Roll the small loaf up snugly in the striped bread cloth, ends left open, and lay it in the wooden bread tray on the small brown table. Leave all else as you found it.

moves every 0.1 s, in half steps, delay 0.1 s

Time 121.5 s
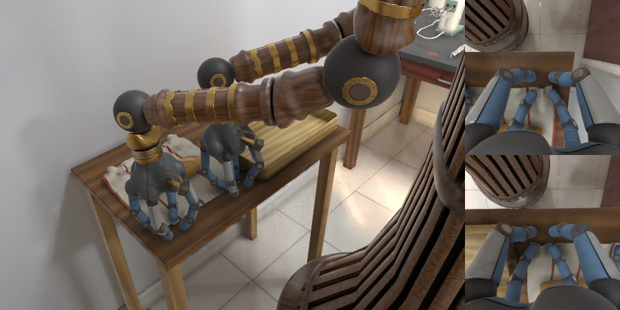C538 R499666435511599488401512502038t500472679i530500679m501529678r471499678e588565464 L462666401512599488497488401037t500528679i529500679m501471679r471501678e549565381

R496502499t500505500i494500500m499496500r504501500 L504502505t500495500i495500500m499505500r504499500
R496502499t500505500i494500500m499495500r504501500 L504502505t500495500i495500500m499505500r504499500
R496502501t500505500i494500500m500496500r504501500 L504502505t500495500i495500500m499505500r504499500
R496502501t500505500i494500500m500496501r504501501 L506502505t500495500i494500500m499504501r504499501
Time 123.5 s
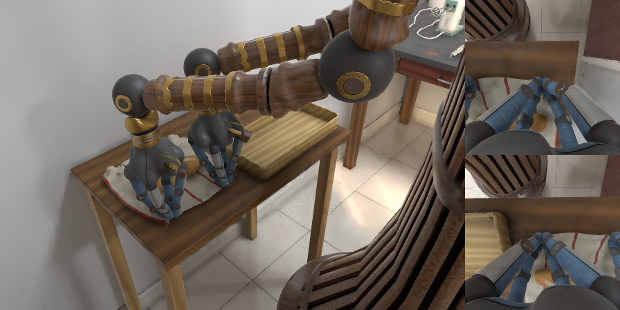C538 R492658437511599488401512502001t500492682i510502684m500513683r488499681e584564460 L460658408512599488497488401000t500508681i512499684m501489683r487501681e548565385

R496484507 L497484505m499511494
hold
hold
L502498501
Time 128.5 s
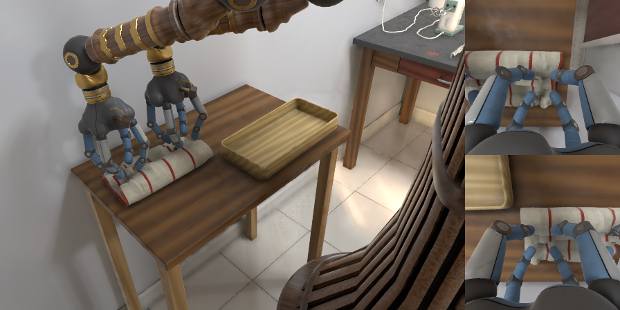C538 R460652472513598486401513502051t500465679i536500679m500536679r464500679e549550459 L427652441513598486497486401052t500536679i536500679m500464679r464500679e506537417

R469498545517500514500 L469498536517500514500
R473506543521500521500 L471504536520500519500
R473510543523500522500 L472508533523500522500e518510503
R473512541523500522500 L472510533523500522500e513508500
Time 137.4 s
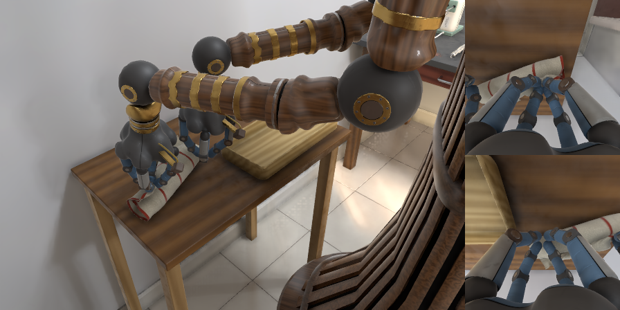C538 R479650452486598514401486502041t500469679i531500679m501529679r470501680e589566467 L448648422488598514496514401000t500512680i514499680m501493682r489501681e552567373

R489464518t500494499i508500500m500509499 L460476533e481482618
R482474524498500499500t500499500i502500500m499502500r498500500 L455488538t500493496
R476484530r500499500 L453502539
R471494529t500501501i499500500m499499500r501499500 L452510535t500492496
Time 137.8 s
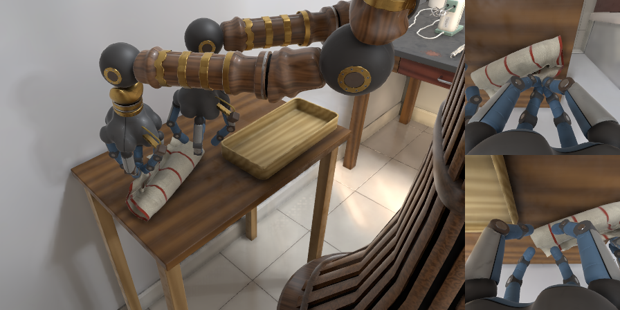C538 R476644456488598513401487502056t500462678i538500679m501538679r462501679e586565465 L439646429489598514497513401000t500512680i514499680m501494682r489502681e546562395

R471502529 L454516534i492501496m499509495r510498494
R474504531t500501500e470490477 L458520533t500491496i491501496m499510495r511498494
R474504531i499500500m500499500r501500500 L463524532
R475504528i499500500 L469526530
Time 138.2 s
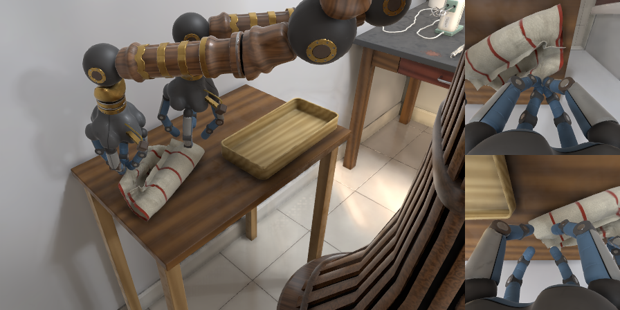C538 R468645464488599512401488502054t500464679i537500679m500537679r462500679e580563461 L428651438489598513497513401000t500512681i514499680m501493682r489502681e535555407

R474504533r501500500 L472530527
R472504531t500501500i499500500m500499500r501500500 L476530526
R472506531r501500500 L480528525
R474504531 L482524522
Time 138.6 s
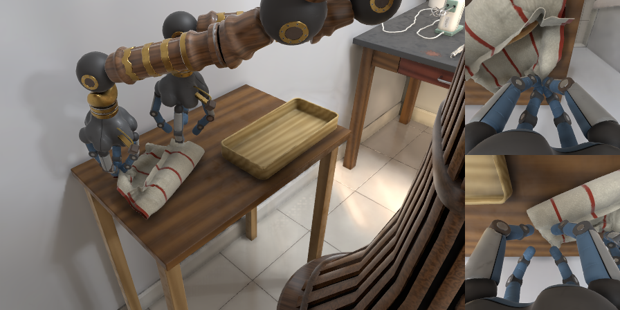C538 R462646470488599512401488502053t500464679i536500679m500536679r463500679e573561459 L422657443489599513497513401000t500512681i514499680m501493682r489502681e524550411

R476504530 L485522521
R478502523 L487518520
R485502519 L489516518
R491500511 L493510512
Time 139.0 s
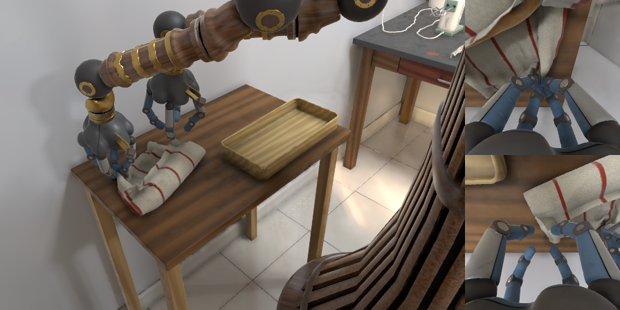C538 R456648476488599512401488502052t500465679i536500679m500536679r464500679e567559458 L418663448489598513497513401000t500512681i514499680m501493682r489502681e515545413

hold
Lt500492496i492501496m499509496r510498495
Li493501496m499508496r509498495
hold
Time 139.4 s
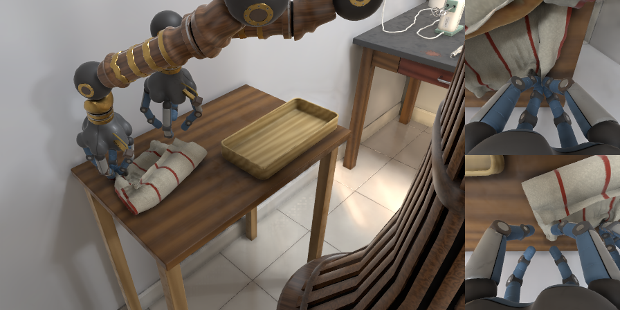C538 R456648477488598513401487502052t500465679i536500679m500536679r464500679e567559458 L417664449488598513497513401000t500512681i514499680m501493682r489501681e514544413

Li493501496
L502500499
L502500499
R502498501 L502500499
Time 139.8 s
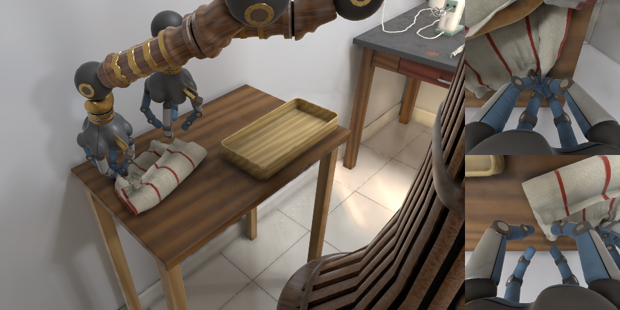C538 R456648477488598513401487502052t500465679i536500679m500536679r464500679e567559458 L417664449488598513497513401000t500512681i514499680m501493682r489501681e513544412

hold
hold
hold
R487504500500494500500 L502496493498494501500
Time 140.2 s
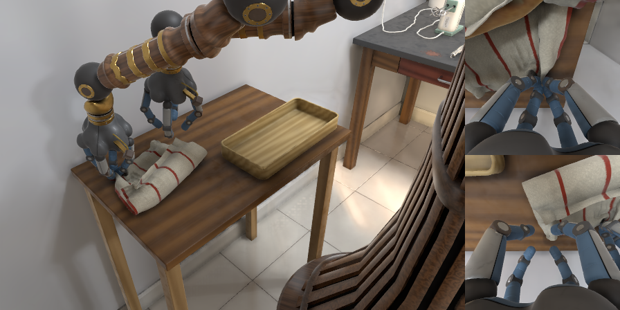C538 R455648477488598513401487501052t500465679i536500679m500536679r464500679e567559458 L417664449488598513497513401000t500512681i514499680m501493682r489501681e513544412

R472508498500488500500 L500498485498488501500
R461508495500486500500 L498498478500480500500
R457510496500484500500 L495498470500474500500
R455512497500482500500 L497498470500472500500e499498502
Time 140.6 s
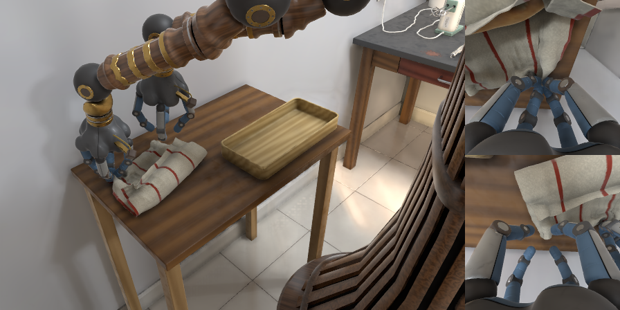C538 R447650476487599511401488491052t500465679i536500679m500536679r464500679e557555457 L416664444486599511511512401000t500512681i514499680m501493682r489501681e514545412

R455512497501482502500 L496498472500474500500e497498503
R455512497501482502500 L498496480500480500500e494498500
R458514498501482502500 L499498484500486500500e491496498
R462520497499484502500 Le489494499
